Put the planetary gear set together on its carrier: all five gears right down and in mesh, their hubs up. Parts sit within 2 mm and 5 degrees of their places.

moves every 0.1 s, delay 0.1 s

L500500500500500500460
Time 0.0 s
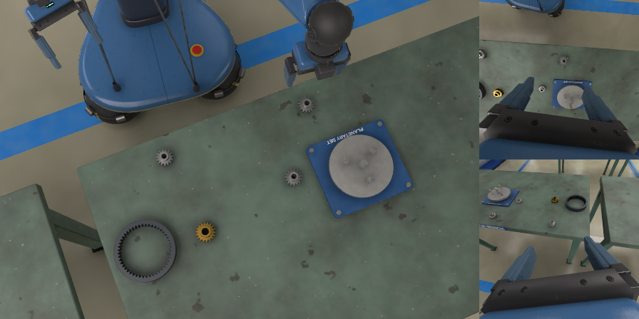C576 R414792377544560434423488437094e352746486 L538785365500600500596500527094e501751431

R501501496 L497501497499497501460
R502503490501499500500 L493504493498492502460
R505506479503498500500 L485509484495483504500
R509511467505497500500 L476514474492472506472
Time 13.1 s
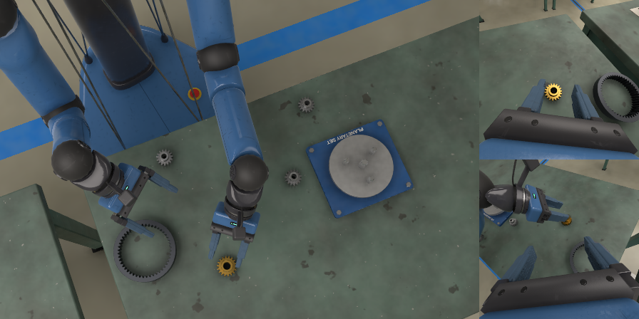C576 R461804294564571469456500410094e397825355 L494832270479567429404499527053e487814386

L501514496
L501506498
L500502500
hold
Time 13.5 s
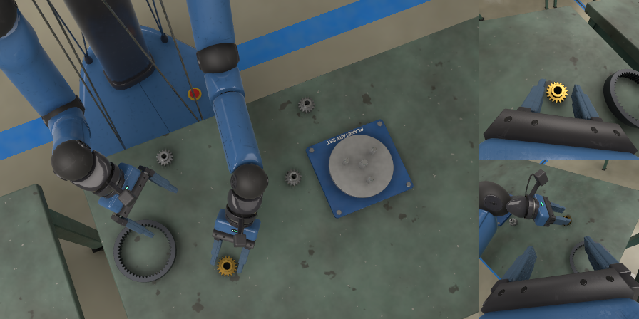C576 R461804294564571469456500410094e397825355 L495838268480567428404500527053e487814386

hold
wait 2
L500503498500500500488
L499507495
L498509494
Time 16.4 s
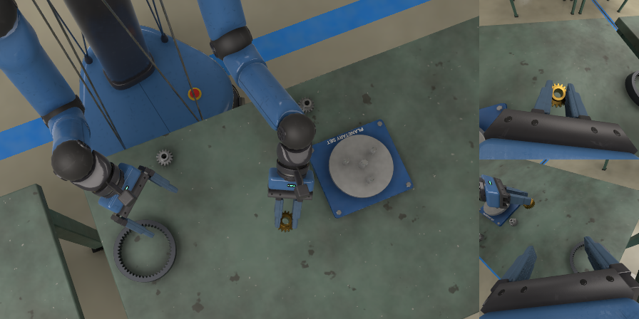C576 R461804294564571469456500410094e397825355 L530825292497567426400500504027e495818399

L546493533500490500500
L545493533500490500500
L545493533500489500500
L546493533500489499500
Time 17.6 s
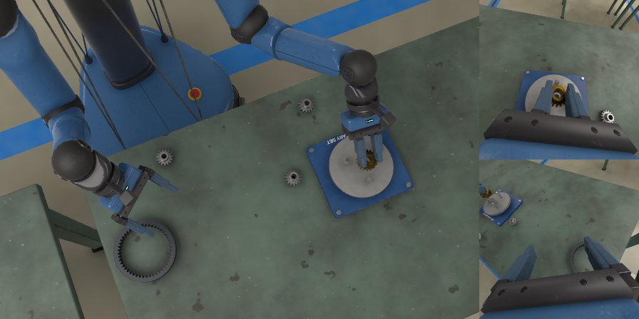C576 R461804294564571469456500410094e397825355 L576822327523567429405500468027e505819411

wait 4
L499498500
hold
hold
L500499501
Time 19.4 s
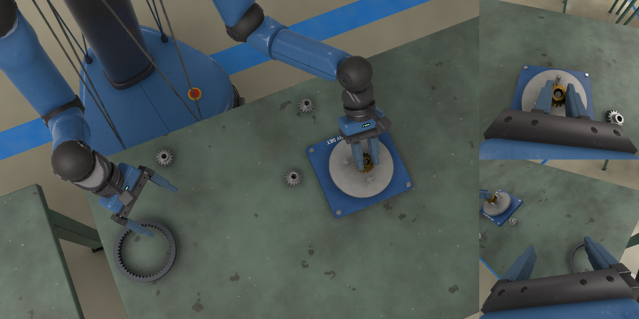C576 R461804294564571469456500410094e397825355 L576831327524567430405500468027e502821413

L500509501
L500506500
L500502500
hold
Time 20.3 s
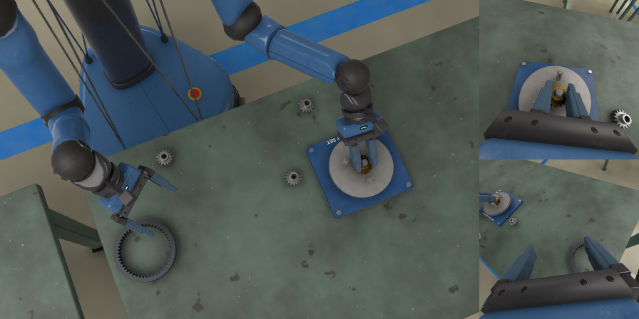C576 R461804294564571469456500410094e397825355 L576834327524567430405500468037e502821413

hold
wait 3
L500494501
L499487501500500500510
L497475500500501500500
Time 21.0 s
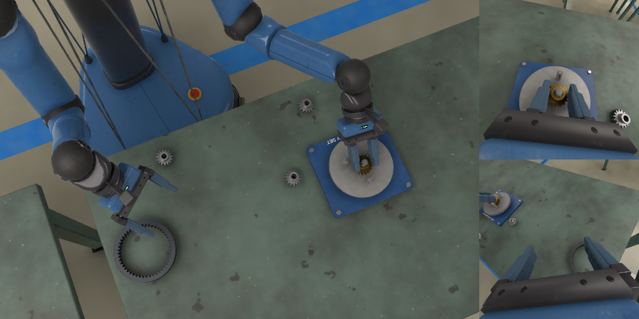C576 R461804294564571469456500410094e397825355 L576832327524567430405500468036e502821413

L491469499500502500500
L474480500501505500500
L456498501502508500500
L448508501502510500500
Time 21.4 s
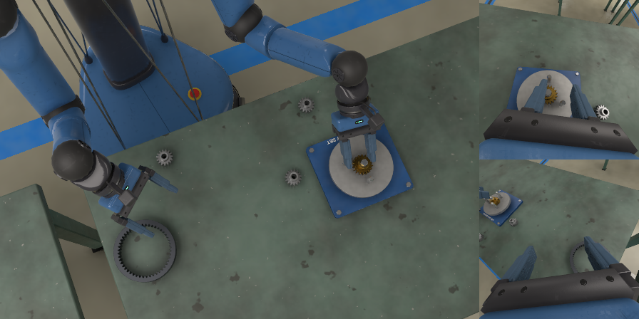C576 R461804294564571469456500410094e397825355 L565824327519568429403500475046e499822413

L447511501502511501500
L447513501502511501500
L450515500501511501500
L460519495501509501500
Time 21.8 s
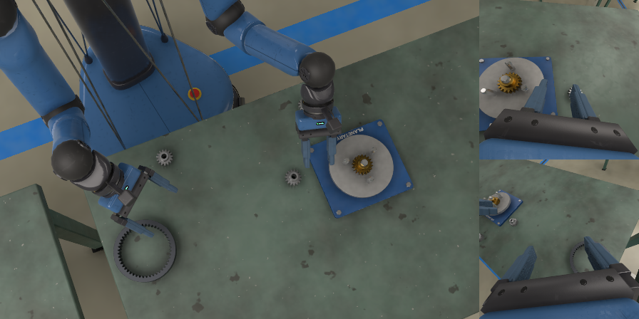C576 R461804294564571469456500410094e397825355 L542830327507570429400500491046e489825420

L472521490501506500500
L485519489501504500500
L495513491
L500506495
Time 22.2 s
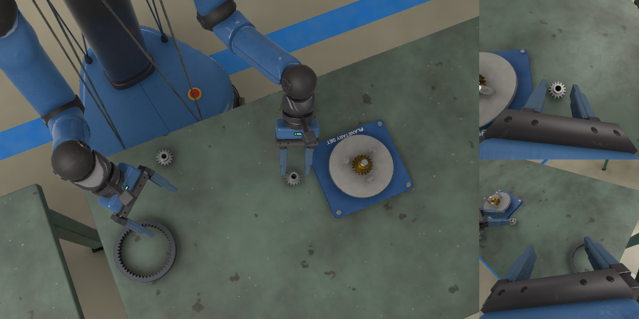C576 R461804294564571469456500410094e397825355 L534838322502571429400500497046e486826421

hold
hold
hold
L500504498500500500488
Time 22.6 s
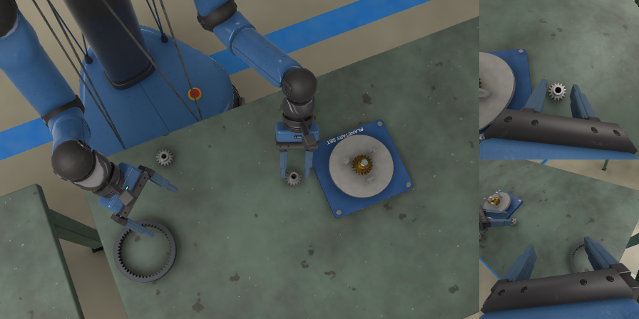C576 R461804294564571469456500410094e397825355 L534838322502571429400500497046e486826421

L501508495
L500509494
L500509495499500500500
hold
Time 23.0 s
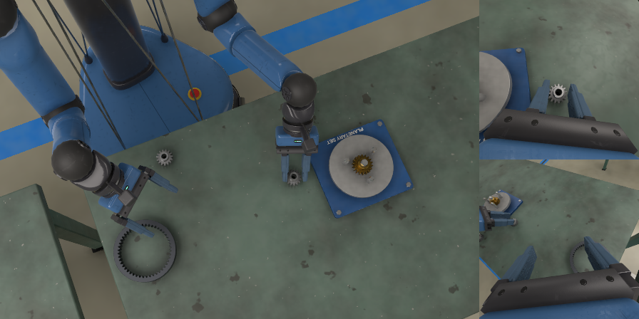C576 R461804294564571469456500410094e397825355 L534842319502570429400500497034e486826420

hold
hold
L500500500500500500466
hold
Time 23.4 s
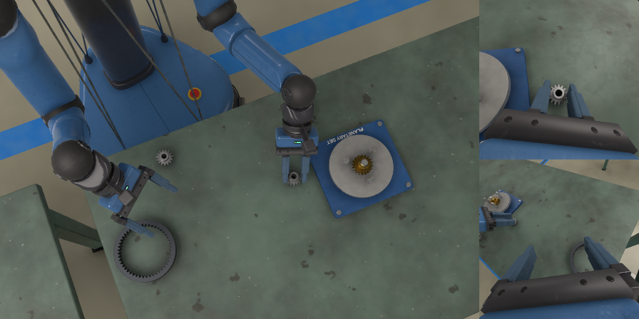C576 R461804294564571469456500410094e397825355 L534842319502570429400500497021e486826420

hold
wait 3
L500494500
L500487500
L505476499500499500500
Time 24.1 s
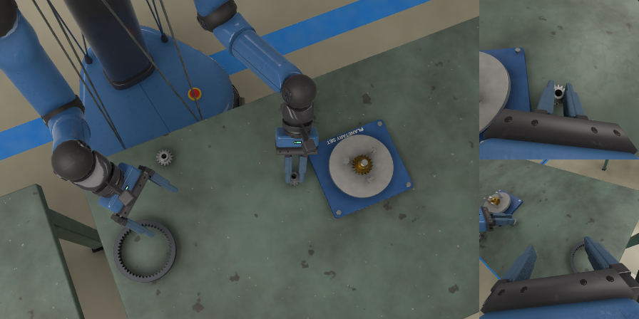C576 R461804294564571469456500410094e397825355 L535841319502570429400500497021e486826420

L512467499500497500500
L527469498500494500500
L541477497500492500500
L549484497500490500500
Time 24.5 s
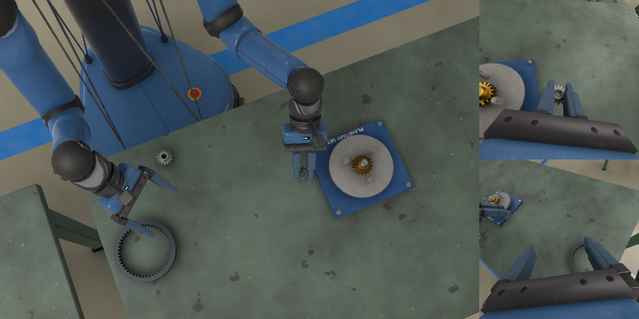C576 R461804294564571469456500410094e397825355 L543829319507570429400500491021e494823413

L552487497500490500500
L552488497500490500500
L550488497500490500500
L546490497500491499500
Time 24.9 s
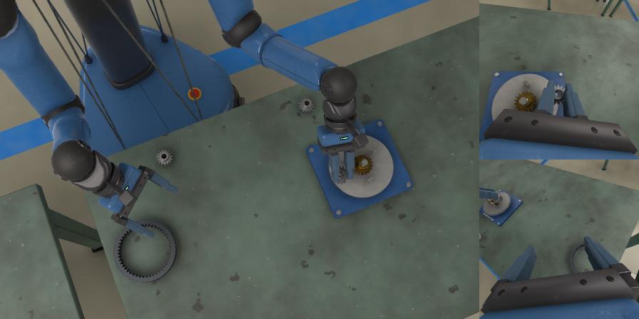C576 R461804294564571469456500410094e397825355 L566823318516571431403499476021e506818406

L539494498500493499500
L524502499500496500500
L510507500500498500500
L502505500
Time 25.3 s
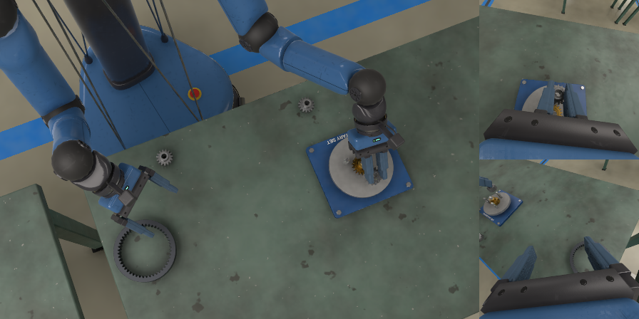C576 R461804294564571469456500410094e397825355 L580823317522571433405499468021e511815403

hold
hold
L499500500
hold
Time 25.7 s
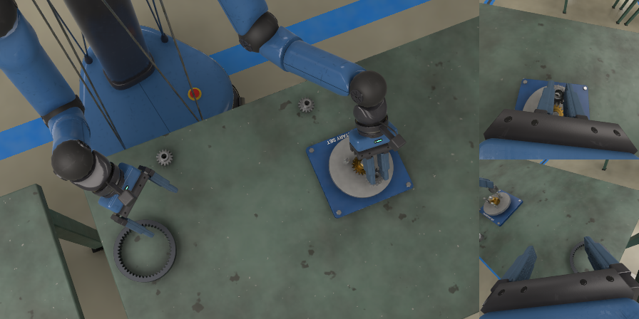C576 R461804294564571469456500410094e397825355 L580824317523571433405500467021e511815403

hold
L499502500
L498506500499501499500
L499509500
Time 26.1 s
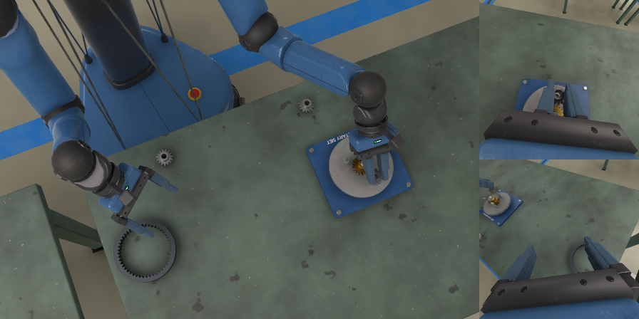C576 R461804294564571469456500410094e397825355 L580825317523571433405500468021e510815404

L500511500
L500511500
L499511500
L499510500
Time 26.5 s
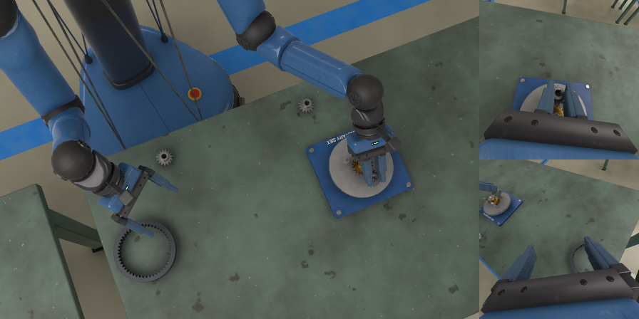C576 R461804294564571469456500410094e397825355 L580830317523570432405500468021e509816405

L500510500
L500510500
L500508500
L500505500
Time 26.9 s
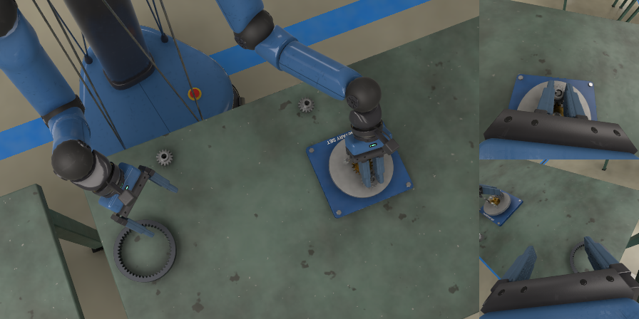C576 R461804294564571469456500410094e397825355 L580834317523570432405500468021e508817406

hold
hold
L500502500501500500510
L500502500501500500508
hold
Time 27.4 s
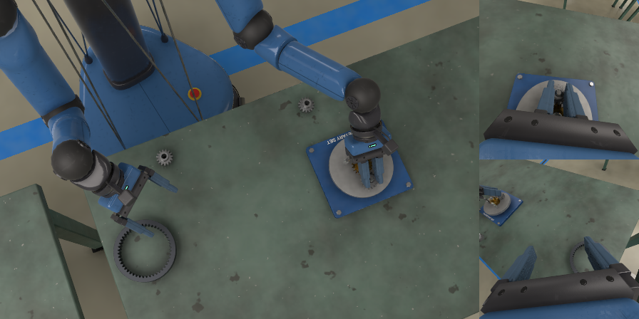C576 R461804294564571469456500410094e397825355 L580834317523570432405500468022e508817406

hold
hold
hold
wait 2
L500495500
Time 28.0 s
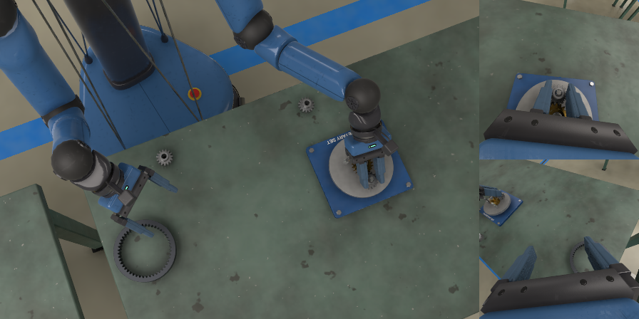C576 R461804294564571469456500410094e397825355 L580835317523570432405500468029e508817406

L499487500500500500517
L497475504
L493469511
L484480525501502500500
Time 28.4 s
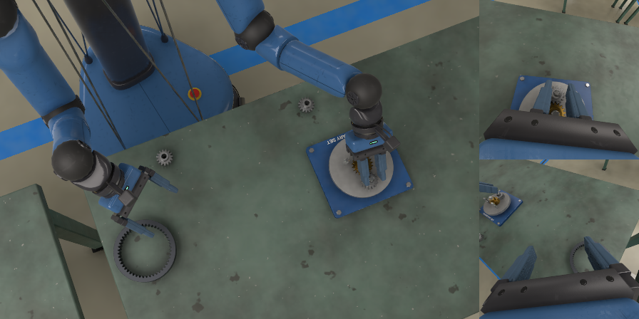C576 R461804293564571469456500410094e397825355 L578825319523570432405500468034e509817405

L475497539
L471505545501502501500
L470507545501503501500
L471507545501503501500
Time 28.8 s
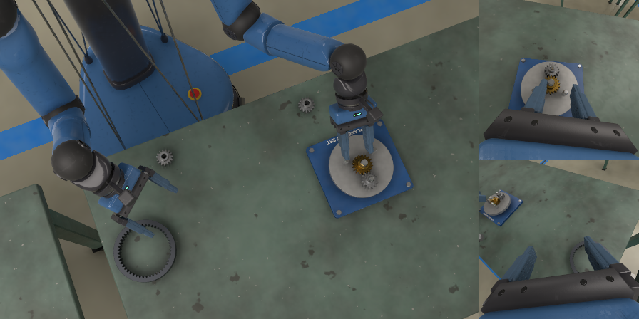C576 R461804294564571469456500410094e397825355 L566826337520571433404500472046e498823417

L471507545502502501500
L471507545502502500500
L471508545
L471508545501501501500
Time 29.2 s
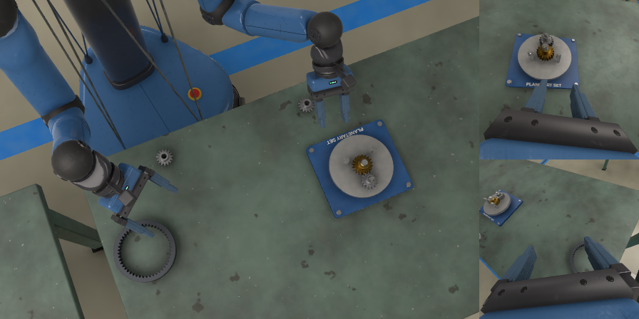C576 R461804294564571469456500410094e397825355 L553828356518573434403501474046e483827429

L471508543502501501500
L477515531
L484521516501501501500
L492520503
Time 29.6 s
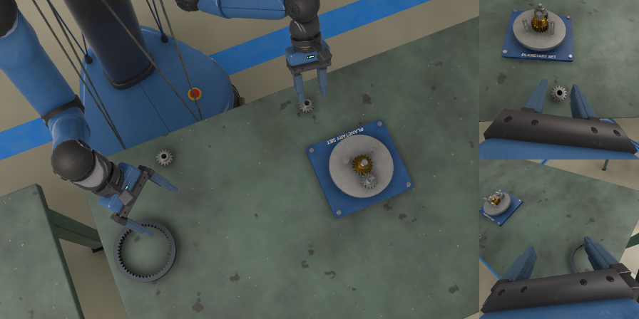C576 R461804294564571469456500410094e397825355 L543834370517574435403500475046e467827436

L499514495
L501507495
hold
L500500501
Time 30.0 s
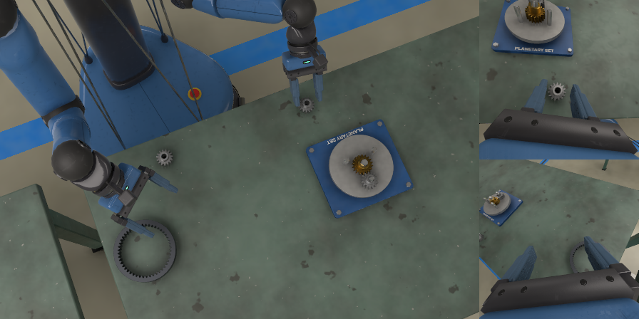C576 R461804294564571469456500410094e397825355 L543838368516574435403500475046e467827437

hold
hold
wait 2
L500501500
hold
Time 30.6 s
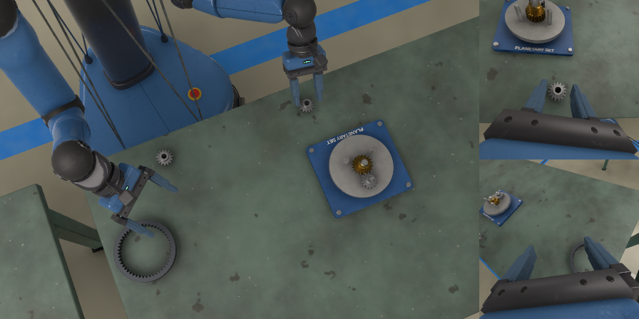C576 R461804294564571469456500410094e397825355 L543838368516574435403500475046e466827437

L500500500
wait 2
L501503498500500500488
L502507496
L502509495
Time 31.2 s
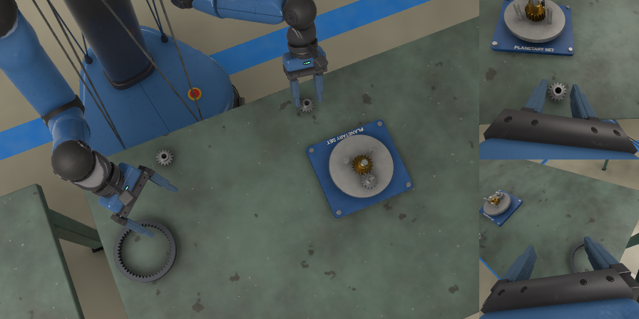C576 R461804294564571469456500410094e397825355 L543840367516574435403500475046e467827437

L501508495
L500505496
hold
hold
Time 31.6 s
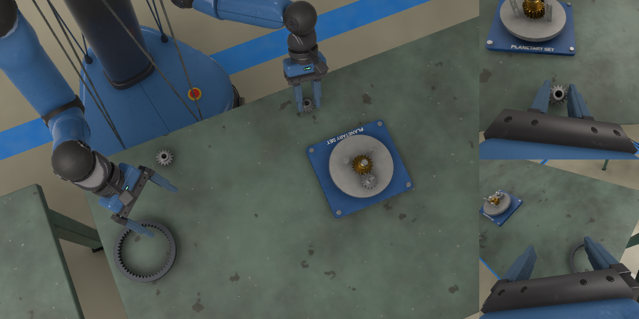C576 R461804294564571469456500410094e397825355 L543842366516574435403500475034e467827437

L500499501500501499466
hold
L500500500500500500500
hold
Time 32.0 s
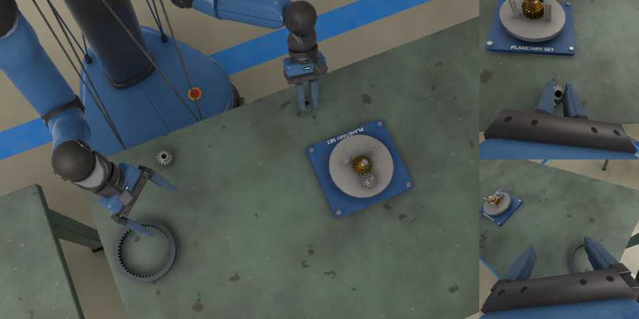C576 R461804294564571469456500410094e397825355 L543842366516574435403500476022e467827437

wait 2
L500493500
L501485499
L506473495
L512465490
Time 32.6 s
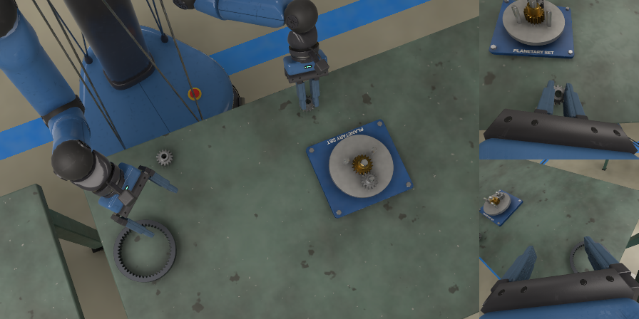C576 R461804294564571469456500410094e397825355 L545836365516574435403500476022e470827435

L524470480
L535480470
L541486466
L542489466
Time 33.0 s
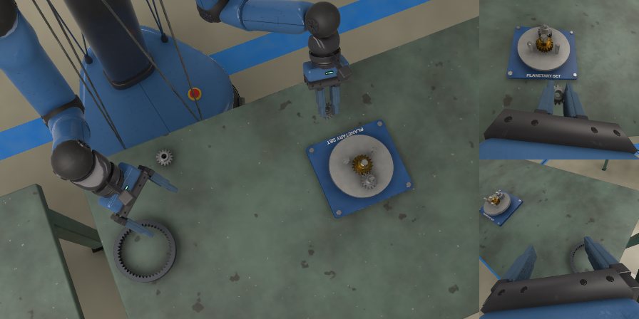C576 R461804294564571469456500410094e397825355 L558826354516574435403500476022e490826425

L541489466
L540489466
L538490468
L533493472
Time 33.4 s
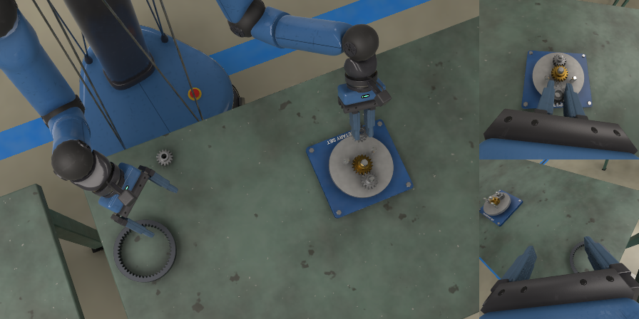C576 R461804294564571469456500410094e397825355 L576822339516574435403500476022e508819413

L521501483
L509508493
L502507499
L500502501
